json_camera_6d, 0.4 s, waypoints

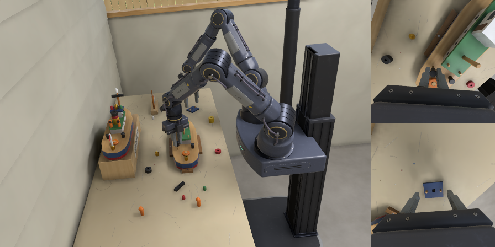R 36 -119 1899, 8 86 51, 71 -40 57, 71. L -37 86 1494, 8 86 51, 84 -33 43, 16. Base. Camera 914, -8 -86 -51
{"right": {"position": [0.036, -0.119, 1.899], "rotation": [-0.695, -0.315, 0.646, 0.714, -0.403, 0.572], "gripper": 0.071}, "left": {"position": [-0.037, 0.086, 1.494], "rotation": [-0.540, -0.391, 0.745, 0.838, -0.334, 0.432], "gripper": 0.016}, "base": [0.000, 0.000, 0.000]}

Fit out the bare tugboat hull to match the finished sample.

{"right": {"position": [0.039, -0.100, 1.910], "rotation": [-0.695, -0.315, 0.646, 0.715, -0.403, 0.572], "gripper": 0.071}, "left": {"position": [-0.038, 0.092, 1.497], "rotation": [-0.541, -0.406, 0.736, 0.837, -0.338, 0.430], "gripper": 0.000}, "base": [0.000, 0.000, 0.000]}
